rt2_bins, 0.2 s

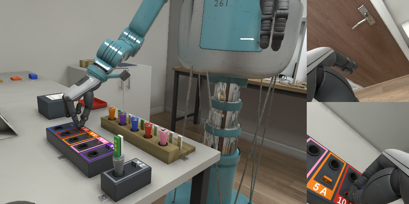R 458 -353 62, 3 -1 -100, 85 -53 3, 0, tips 14 41 124, 17 51 125, 6 43 68. L 463 92 309, 0 0 -100, -100 0 0, 96, tips 15 12 123, 21 -106 124, 4 -106 125. Base. Camera 947 70 313, -89 -36 -28, -39 92 4

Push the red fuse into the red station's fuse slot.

0 130 128 131 128 128 128 252 128 120 129 127 137 129 128 128 132 128 128 128 128 128 128 0 128 128 128 128 128 128 128 128 128 128 128 128
